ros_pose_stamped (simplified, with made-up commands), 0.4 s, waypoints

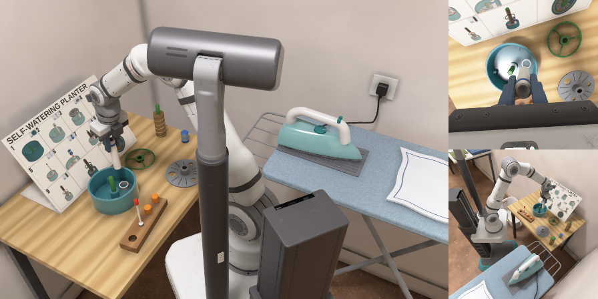R 543 251 206, 13 7 -99, 46 -89 -1, 23. Base. Camera -537 329 1107, 68 -29 -67, -40 -91 -1
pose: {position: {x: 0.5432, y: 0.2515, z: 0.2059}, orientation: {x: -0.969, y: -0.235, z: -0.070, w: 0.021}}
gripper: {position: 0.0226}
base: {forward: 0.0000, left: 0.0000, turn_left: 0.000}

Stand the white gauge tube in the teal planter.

pose: {position: {x: 0.5476, y: 0.2478, z: 0.2033}, orientation: {x: -0.969, y: -0.235, z: -0.072, w: 0.020}}
gripper: {position: 0.0000}
base: {forward: -0.0001, left: 0.0000, turn_left: 0.000}
